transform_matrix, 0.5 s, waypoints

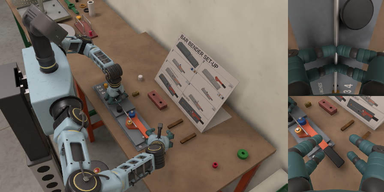R 407 -264 164, 43 70 -57, 85 -53 0, 47, tips 19 -32 131, 19 31 131, -19 30 131, -19 -31 131. L 325 106 25, 0 1 -100, -98 -18 0, 0, tips 19 7 107, 19 -7 107, -19 -7 107, -19 7 107. Base. Camera 84 -869 1145, 26 63 -73, 93 -38 0
right matrix: 0.302 0.851 0.430 0.407 0.484 -0.526 0.700 -0.264 0.821 -0.004 -0.571 0.164; gripper: 0.047; thumb: 0.019 -0.032 0.131; index: 0.019 0.031 0.131; middle: -0.019 0.030 0.131; ring: -0.019 -0.031 0.131
left matrix: 0.182 -0.983 -0.003 0.325 -0.983 -0.182 0.007 0.106 -0.007 0.002 -1.000 0.025; gripper: 0.000; thumb: 0.019 0.007 0.107; index: 0.019 -0.007 0.107; middle: -0.019 -0.007 0.107; ring: -0.019 0.007 0.107
base: 0.000 0.000 0.000

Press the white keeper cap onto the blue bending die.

right matrix: 0.303 0.851 0.430 0.407 0.484 -0.525 0.699 -0.264 0.821 -0.004 -0.571 0.164; index: 0.019 0.032 0.131; ring: -0.019 -0.030 0.131
left matrix: 0.182 -0.983 -0.003 0.325 -0.983 -0.182 0.006 0.106 -0.007 0.002 -1.000 0.025; gripper: 0.014; thumb: 0.019 0.015 0.108; index: 0.019 -0.014 0.109; middle: -0.019 -0.015 0.109; ring: -0.019 0.015 0.109
